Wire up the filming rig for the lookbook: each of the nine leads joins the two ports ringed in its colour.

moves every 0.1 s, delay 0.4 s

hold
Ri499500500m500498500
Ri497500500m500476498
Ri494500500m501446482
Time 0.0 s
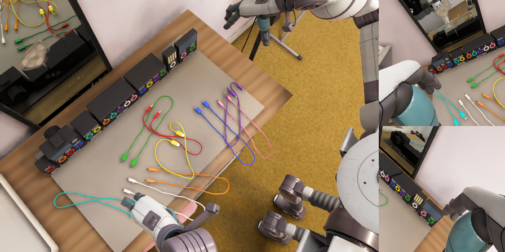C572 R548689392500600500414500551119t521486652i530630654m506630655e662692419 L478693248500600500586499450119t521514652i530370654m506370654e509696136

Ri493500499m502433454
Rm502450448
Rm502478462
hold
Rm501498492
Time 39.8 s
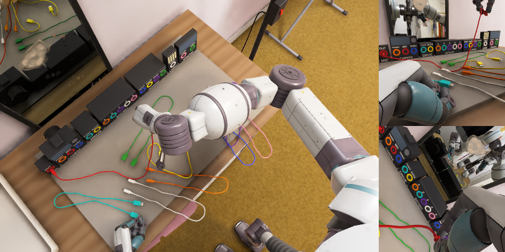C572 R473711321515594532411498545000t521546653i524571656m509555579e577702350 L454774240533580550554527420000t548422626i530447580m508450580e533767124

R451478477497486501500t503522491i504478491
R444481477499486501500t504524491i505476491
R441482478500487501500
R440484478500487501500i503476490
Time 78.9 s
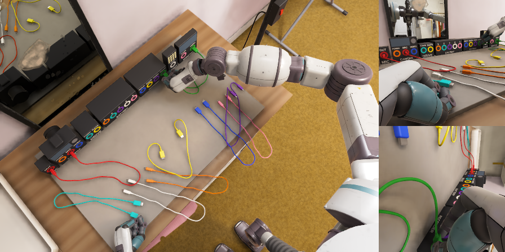C572 R477756387443560556437511423003t524541653i524573656m509556578e630700352 L454774239531581549553528420000t548421626i530447580m508450580e533766123

R494502507t502537484i507462482
R492502509
R491503510i507462482
Rm500500499
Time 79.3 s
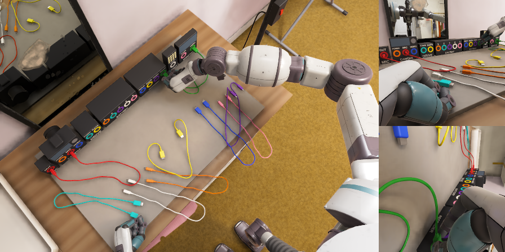C572 R477756387443560556437511423002t524542653i524573656m509556579e630700352 L454774239531582549553528420000t548421626i530447580m508451580e533766123

Rt501534485i507460480 Lm500501501
hold
hold
R497503504t500518494i503479492
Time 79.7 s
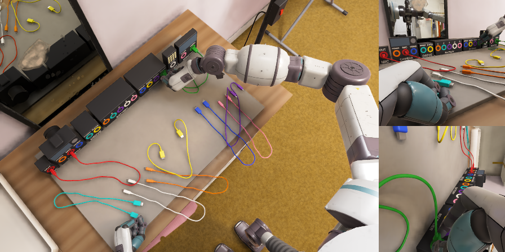C572 R476756388443561555437511423001t524543653i524573656m509556579e628701352 L454774239531582549553528420000t548421626i530447580m508450580e533766123

R499502501t499500500i499500500
Rt500499500
R498501501i500500499
R501497498t500499500i500500499
R505492494
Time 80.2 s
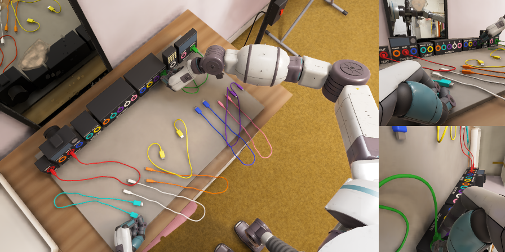C572 R476756388443560556437511423002t524542653i524574656m509556578e629700353 L454774239531582549553528420000t548421626i530447580m508450580e533766123

R509485490t500496500i500504500m500500501
R511482487t498492500i499508499m500500502
R512479480499501501500i499507499m500498509e520485501
R511480472498503502500t498496500i500503499m500499506
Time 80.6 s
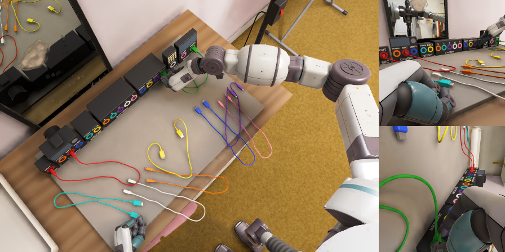C572 R477755388443560556437511423005t524541653i523576656m509556578e630699353 L454774240531582549553528420000t548421626i530447580m508451580e533766123

R504487461495507504500t499500500m500499509
R496497451493510505500t499501500i500499500m499500506
R491502446493511504500m499500506 Lm500500502
R490501447495511503500
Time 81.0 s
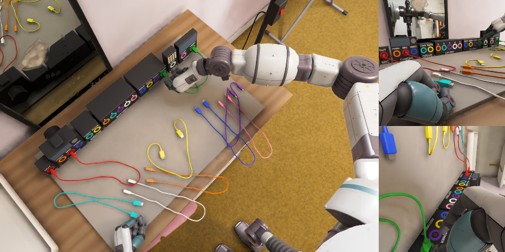C572 R482747381443560556435510424015t523533653i523583655m509554584e639694353 L454774240531581549553528420000t548421626i530447580m508451580e533766123

R490501446497512502500m500500502
R489501443498513501500
R488501440499514500500
R488502439500514499500
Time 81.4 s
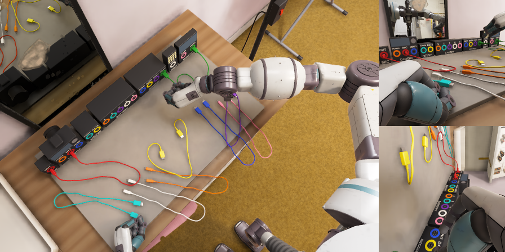C572 R481745360448562559425500434014t522534653i523582655m508554591e640705348 L454774239531581549553528420000t548421626i530447580m508450580e533766123

R488507440500514499500
R489515443499513499500
R490521449499511499500
R492522458500509499500
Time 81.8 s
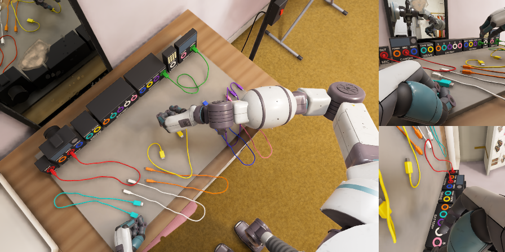C572 R478745335459563566414497450013t522534653i523582655m508554592e628727337 L454774239531581549553528420000t548421626i530447580m508450580e533766123

R493519468500507499500 Lm499501502
R495514478500505500500
R497510487
R498505494500501499500
